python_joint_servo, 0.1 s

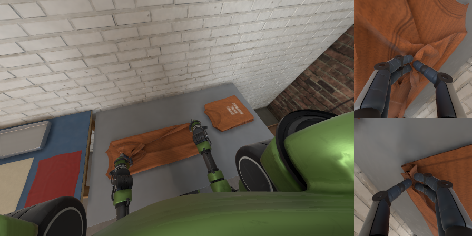R joints 1 -21 108 -31 -19 -138, 497 -241 33, 53 1 -85, -82 27 -51, 3, tips 0 -11 144, 12 10 145, -12 10 146. L joints 2 -41 122 -40 -18 -126, 360 250 44, 48 0 -88, 82 35 45, 0, tips 0 9 144, 12 -9 145, -12 -9 145. Torso joints 664. Base. Head -15 58. Camera 97 -18 855, 51 -14 -85, -26 -97 0
right.servo_j([0.010, -0.367, 1.885, -0.533, -0.325, -2.416])
right.gripper.move(0.003)
right.move_thumb(0.000, -0.011, 0.144)
right.move_index(0.012, 0.010, 0.145)
right.move_middle(-0.012, 0.010, 0.146)
left.servo_j([0.036, -0.717, 2.132, -0.698, -0.311, -2.201])
left.gripper.move(0.000)
left.move_thumb(0.000, 0.009, 0.144)
left.move_index(0.012, -0.009, 0.145)
left.move_middle(-0.012, -0.009, 0.145)
torso.move(0.664)
base.move(0.000, 0.000, 0.000)
head.move(-0.260, 1.013)

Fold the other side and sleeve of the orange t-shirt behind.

right.servo_j([0.007, -0.358, 1.909, -0.463, -0.396, -2.489])
right.gripper.move(0.025)
right.move_thumb(0.000, -0.021, 0.146)
right.move_index(0.012, 0.020, 0.146)
right.move_middle(-0.012, 0.019, 0.147)
left.servo_j([0.023, -0.705, 2.155, -0.618, -0.395, -2.267])
left.gripper.move(0.023)
left.move_thumb(0.000, 0.020, 0.145)
left.move_index(0.012, -0.018, 0.147)
left.move_middle(-0.012, -0.018, 0.146)
